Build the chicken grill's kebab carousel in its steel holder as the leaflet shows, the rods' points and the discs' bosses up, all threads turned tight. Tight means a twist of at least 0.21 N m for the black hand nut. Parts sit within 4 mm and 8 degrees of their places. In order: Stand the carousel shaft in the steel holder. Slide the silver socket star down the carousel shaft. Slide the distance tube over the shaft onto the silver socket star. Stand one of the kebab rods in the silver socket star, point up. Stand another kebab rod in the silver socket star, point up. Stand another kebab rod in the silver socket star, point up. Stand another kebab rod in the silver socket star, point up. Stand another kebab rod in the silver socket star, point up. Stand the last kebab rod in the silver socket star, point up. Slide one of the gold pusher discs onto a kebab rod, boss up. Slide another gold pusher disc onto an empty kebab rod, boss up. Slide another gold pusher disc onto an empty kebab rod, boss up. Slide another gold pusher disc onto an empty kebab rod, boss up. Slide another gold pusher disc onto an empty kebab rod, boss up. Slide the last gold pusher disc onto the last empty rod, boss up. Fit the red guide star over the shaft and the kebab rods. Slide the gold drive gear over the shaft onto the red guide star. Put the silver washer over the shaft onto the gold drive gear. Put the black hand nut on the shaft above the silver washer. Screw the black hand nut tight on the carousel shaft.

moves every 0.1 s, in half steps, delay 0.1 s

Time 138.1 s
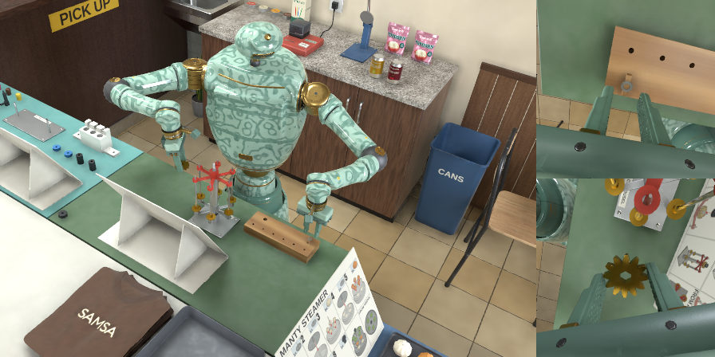C540 R446788615517598498495499400049e383747663 L558822568500600500417500555030e612775615

R564418462500486500500
R574430453499486498500
R580444447499488498500
R585468441498488501500
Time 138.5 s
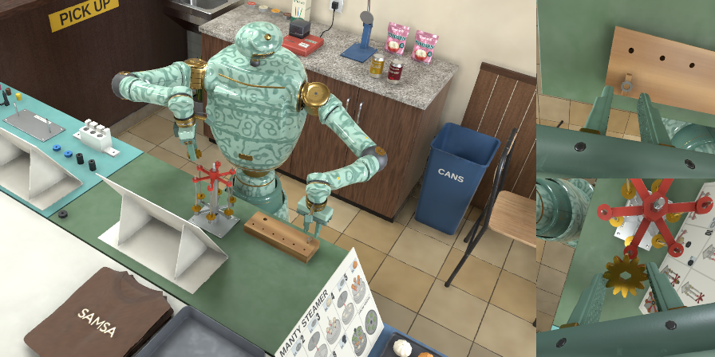C540 R459771607518598501506500400049e395734651 L558822568500600500417500555030e612775615

R583488442498488501500
R554500463
hold
hold
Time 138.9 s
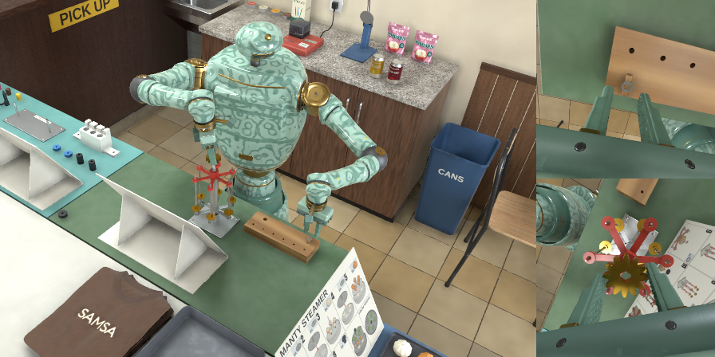C540 R474766596517599503513501401049e412731640 L558822568500600500417500555030e612775615

hold
hold
hold
R501516504500496500500
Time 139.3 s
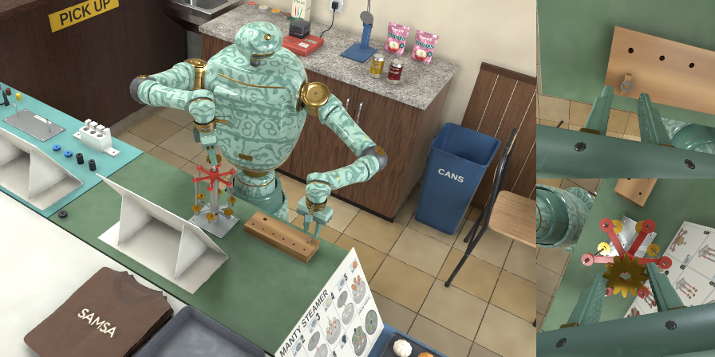C540 R475767595517598502513500401049e412731640 L558822568500600500417500555030e612775615

R502532506498492501500
R501542504
R501540502
R501534502
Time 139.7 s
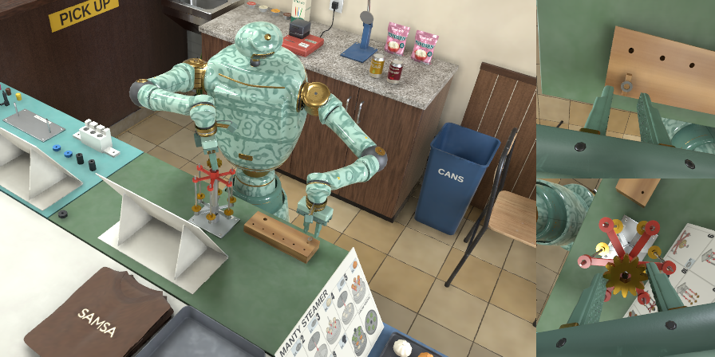C540 R475773596517599502517499401049e411735640 L558822568500600500417500555030e612775615

R501522502
R501512502
hold
hold
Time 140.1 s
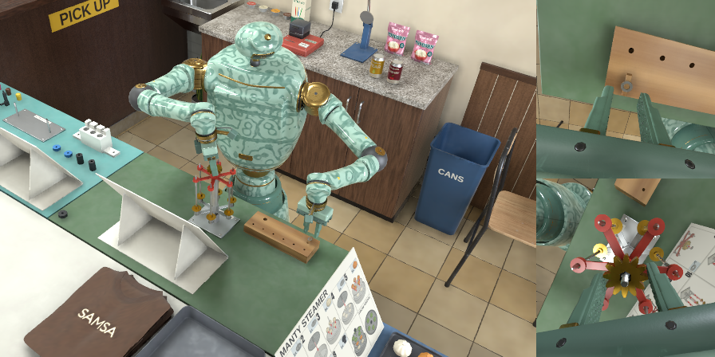C540 R475778596517599502517499401049e410739639 L558822568500600500417500555030e612775615

hold
hold
R500498500
hold
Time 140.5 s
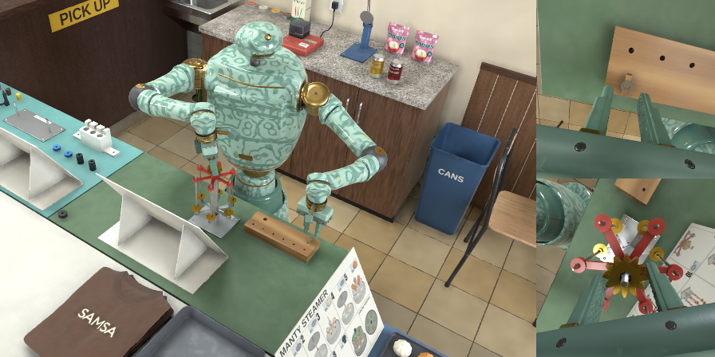C540 R475778596517599502517499401049e410739639 L558822568500600500417500555030e612775615

hold
hold
L498522501
R501500502500500500513 L496542501498498501496
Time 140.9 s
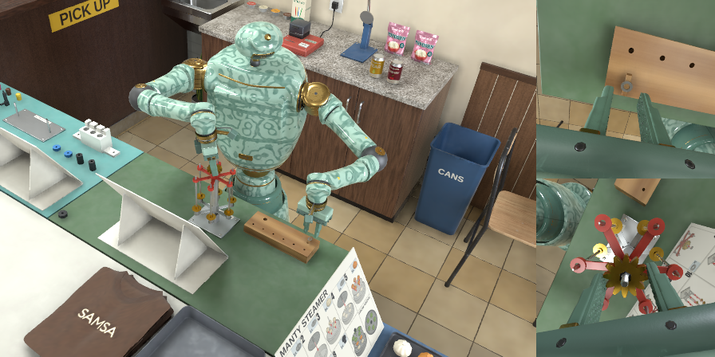C540 R475778596517599502517499401049e410739639 L558822568500600500417500555030e612775615

L498538501
R501494502 L498520501
R499468502 L498506501
R496444501500502500500 L501502502500502500474
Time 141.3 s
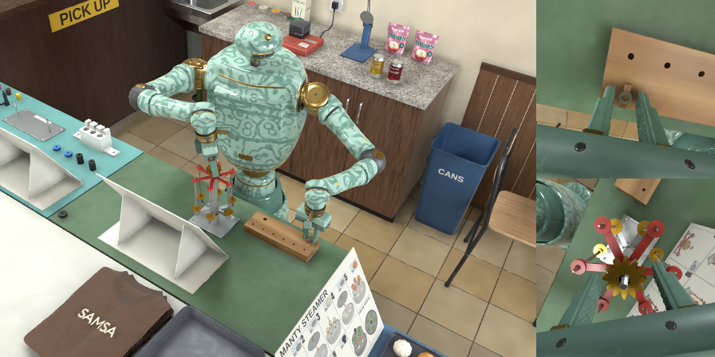C540 R475777596517599502517499401062e410739639 L557829567500600500416500554026e612778616

R478438502498514499500
R454448505495528497497
R434474509495536497500
R424498512495538497500
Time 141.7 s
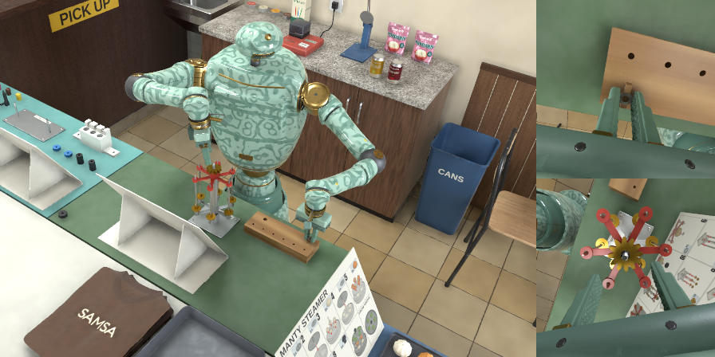C540 R468766597518598497503496400059e407731643 L558829568500600500417500555015e612778616

R422512511493538498500
R424518510493538498500
R424520510495538497500
R424522510495538497497
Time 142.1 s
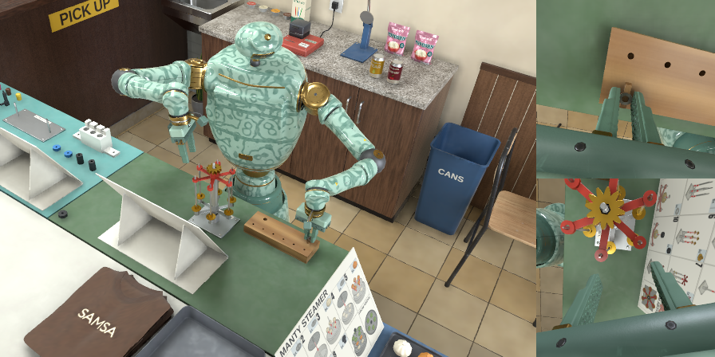C540 R452768599518597487475492404059e393732654 L557829568500600500417500555015e612779616

R424526510495538497500
R424528510493538498496
R423528508493538498500
R425528508495538497500
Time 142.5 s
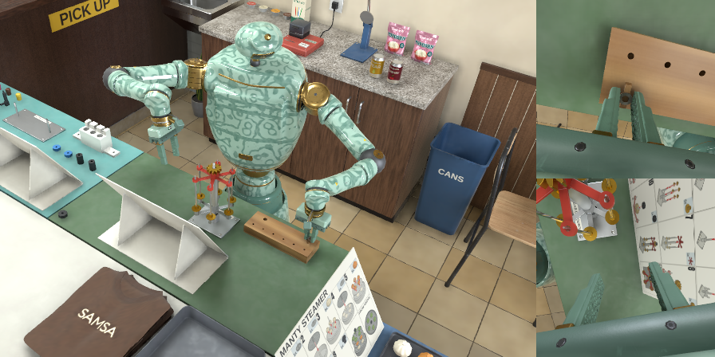C540 R436774601515596478449488415055e383737665 L557829568500600500417500555015e612779616

R425530508495538497500
R425530506493538498497
R425532506493540498500
R425532506493540498500
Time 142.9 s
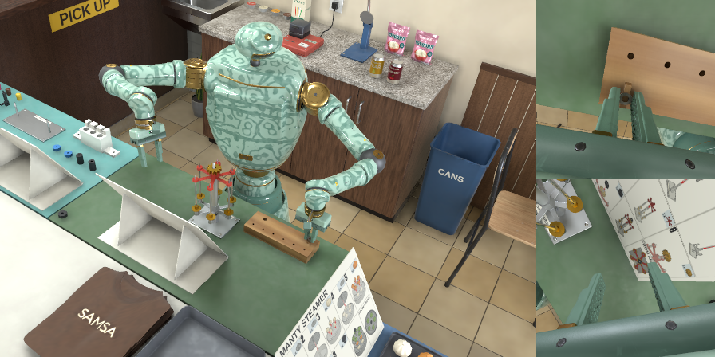C540 R419780602510595470427487433052e376742677 L557829568500600500417500555015e612779616

R426532503493538498500
R426532503493538498500
R426534503495538497500
R427536501495538497497
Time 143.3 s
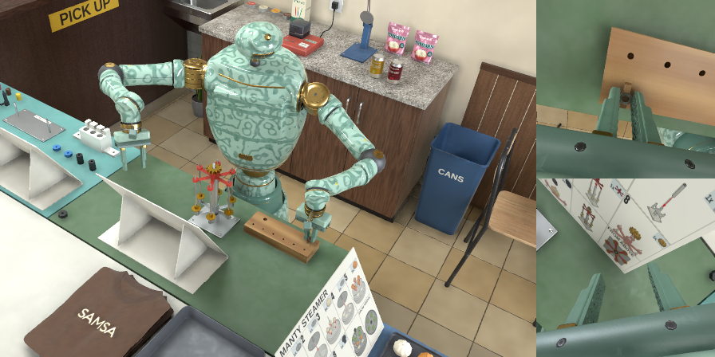C540 R404788603503593463410486458052e372746687 L557829568500600500417500555015e612779616

R427536499494538500500
R427538499494540500497
R427536499493540498500
R427538499493538498500
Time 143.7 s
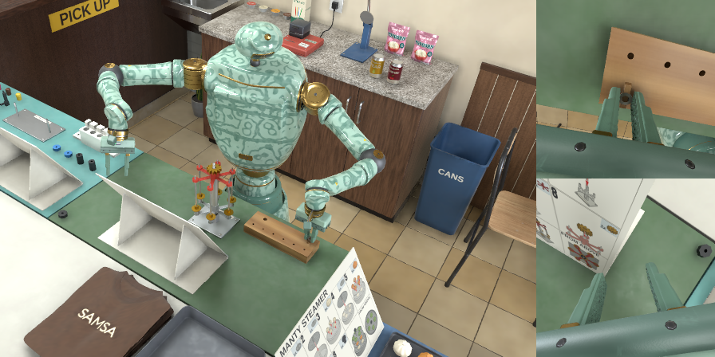C540 R388796603494591460402487485049e371750693 L557829568500600500417500555015e612779616

R428540496493538498500
R430540496493538498500
R429540494493538498500
R431540491492538500500
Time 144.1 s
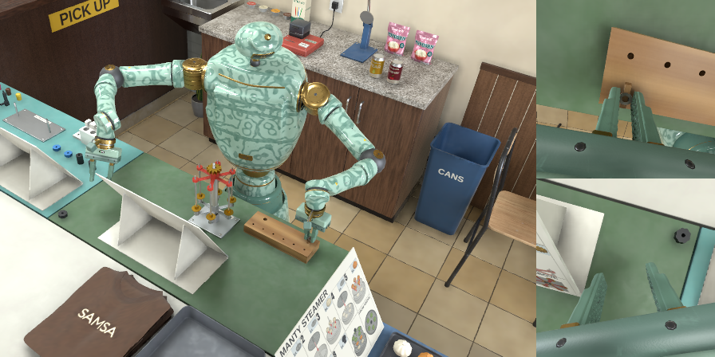C540 R372804602485590459402489514049e370753696 L557829568500600500417500555015e612779616

R432540489492538500500
R432542489493540498500
R433542486493540498500
R435544484493538498500
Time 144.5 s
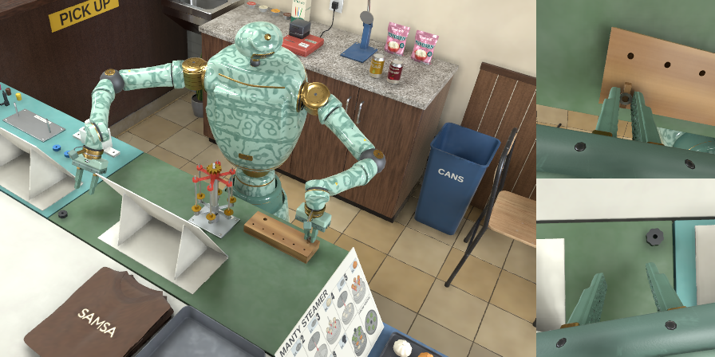C540 R357813600475588461409493542049e371756694 L557829568500600500417500555015e612779616

R438546481493538498500e510512464
R439544478494538500500
R441544476494538500500
R447542476493536498500
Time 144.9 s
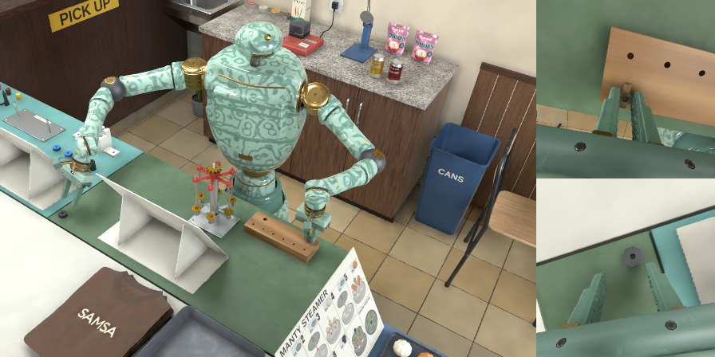C540 R344823595466587465425497566049e373759686 L557829568500600500417500555015e612779616

R466526483494524500500
R489508493
hold
hold
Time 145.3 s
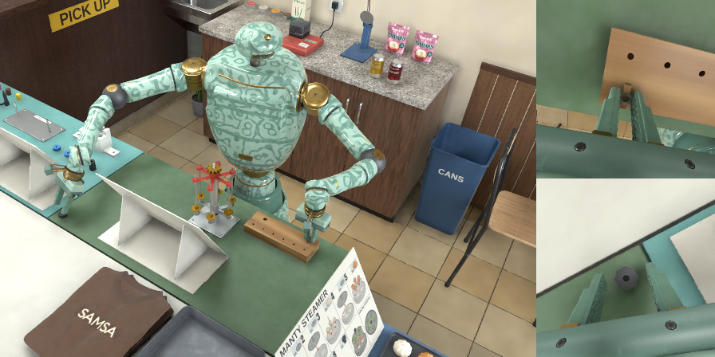C540 R337828593462587468435499576049e376763679 L557829568500600500417500555015e612779616

L483464505
L463428509
L442416515
L431424521
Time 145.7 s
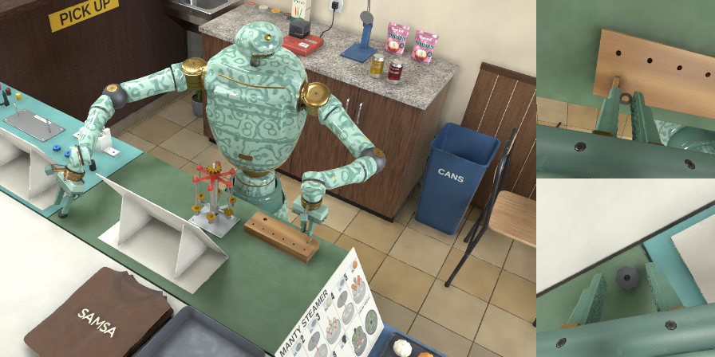C540 R338828593461586468434499576049e376763679 L554822568500600499417500555015e611776614

L423430521
L419432522
L418434525
L418436525
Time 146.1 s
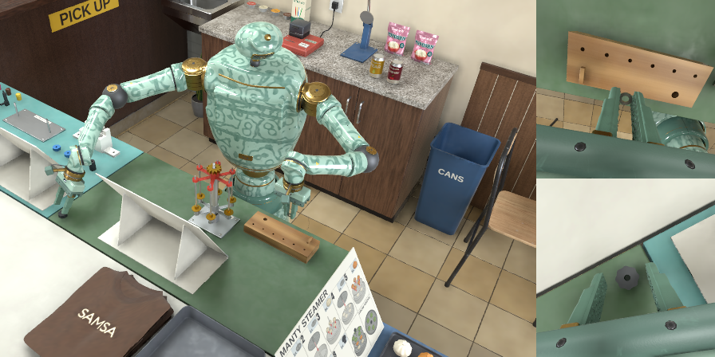C540 R338828593461586467434499575049e376763679 L536805574500600499417500555015e602768605

L416440525e435460463
L414440526e431460466
L414442526e429454471
L414442528e428450476
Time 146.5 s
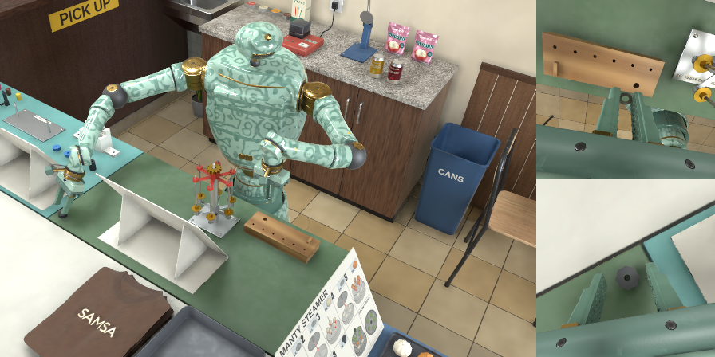C540 R338828593462586467434499575049e376763679 L519793579500600500417500555015e588759597

L415442530e423450481
L415446530e421452486
L415448530e421452492
L413448530e416456498
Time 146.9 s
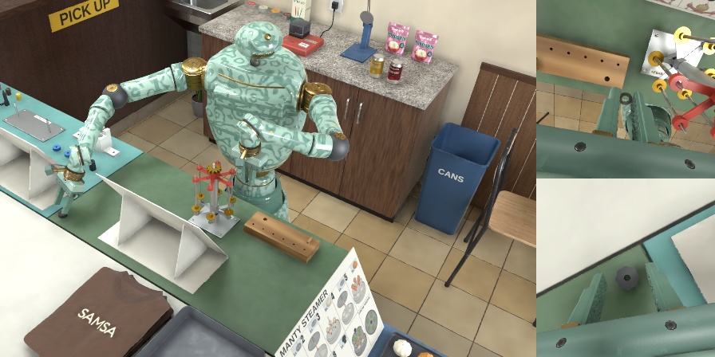C540 R338828593462586467434499575049e376763679 L501781585501600500417501555015e572748593

L412448533
L413452536
L412458541499500502500
L418464541
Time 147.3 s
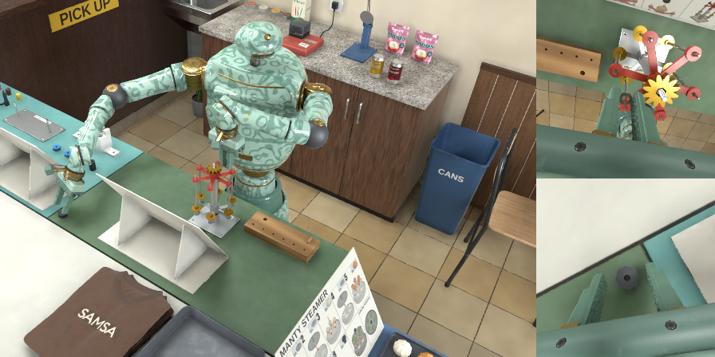C540 R338828593462586467434499575049e376763679 L485772592501600500417501555015e554737594

L450478528
L482490510
hold
hold
